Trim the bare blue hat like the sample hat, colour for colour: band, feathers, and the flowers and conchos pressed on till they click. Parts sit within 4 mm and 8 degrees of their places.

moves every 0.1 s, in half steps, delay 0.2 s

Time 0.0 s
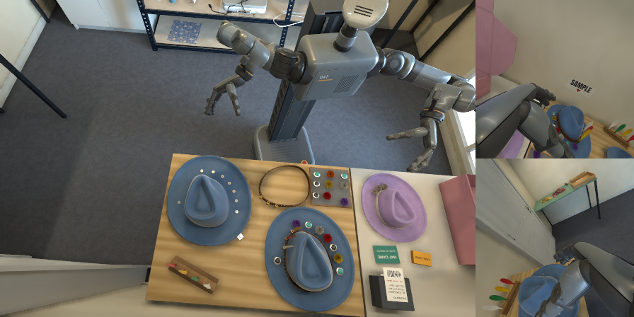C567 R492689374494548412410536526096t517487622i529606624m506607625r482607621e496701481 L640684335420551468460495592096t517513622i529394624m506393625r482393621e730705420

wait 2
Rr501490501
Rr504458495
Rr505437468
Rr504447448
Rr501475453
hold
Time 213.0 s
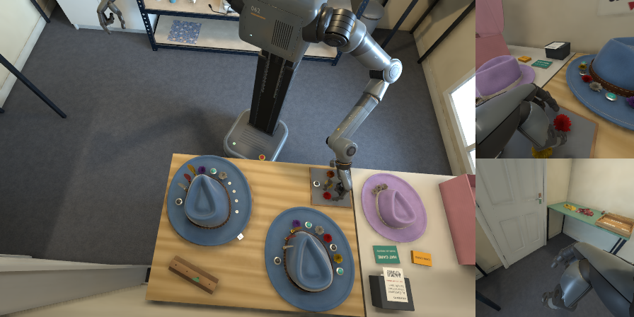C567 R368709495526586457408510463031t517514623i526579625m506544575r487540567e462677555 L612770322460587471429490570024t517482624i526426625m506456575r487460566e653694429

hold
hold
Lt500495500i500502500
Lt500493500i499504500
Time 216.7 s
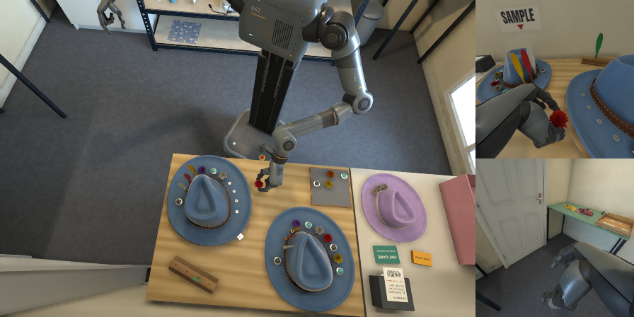C567 R368709495526586457408510463031t517514623i526579625m506544575r487540567e462677555 L527759331450587496475490596014t517474623i526430625m506456568r487459561e623710400

L439526511500512500500
L460532507
L480530502
L492520502
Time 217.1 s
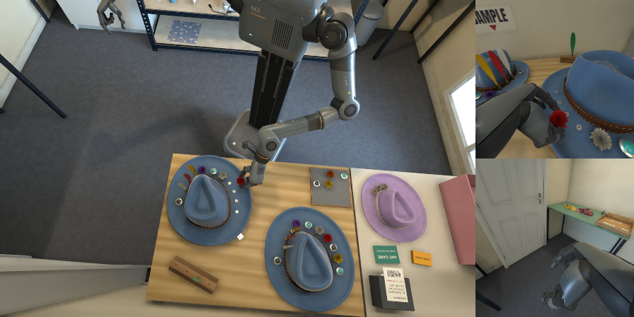C567 R368709495526586457408510463031t517514623i526579625m506544575r487540567e462677555 L511763334450587502486490599014t517474623i526430625m506456568r487459561e612714398

L498506500
hold
L502500500500502500500
L502500500
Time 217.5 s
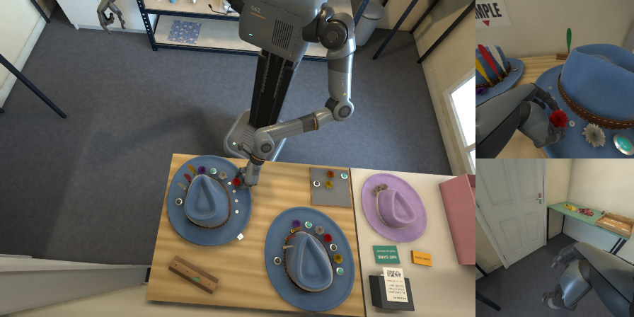C567 R368709495526586457408510463031t517514623i526579625m506544575r487540567e462677555 L509766334450586502486490599014t517474623i526430625m506456568r487459561e611714398

hold
hold
hold
L484504501
L468508503e472504494
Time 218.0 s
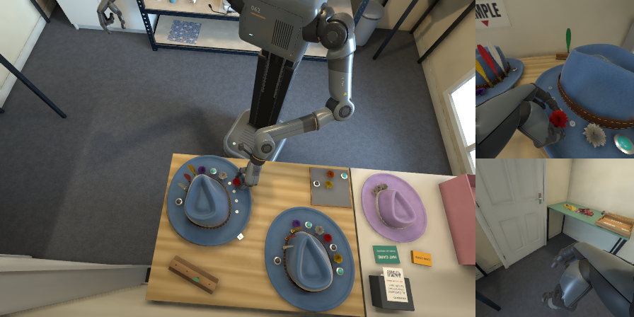C567 R368709495526586457408510463031t517514623i526579625m506544575r487540567e462677555 L509766334450586502487490599014t517474623i526430625m506456568r487459561e611714398

L464508506e470504494
L470508504e475506497
L484510501e484504499
L495510497e492502500
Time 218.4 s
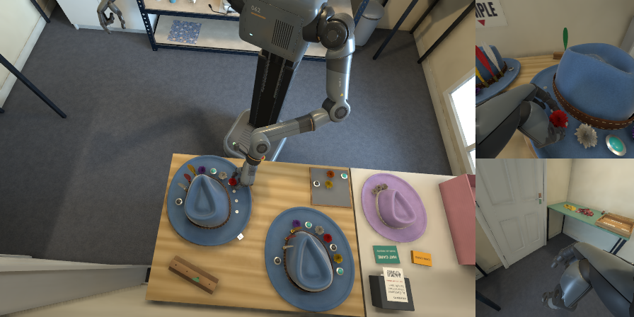C567 R368709495526586457408510463031t517514623i526579625m506544575r487540567e462677555 L504768334450586502487490599014t517474623i526430625m506456568r487459561e606715397

L499512496e496502501
L500510498e496502501
hold
L500502500t500497500i500503500
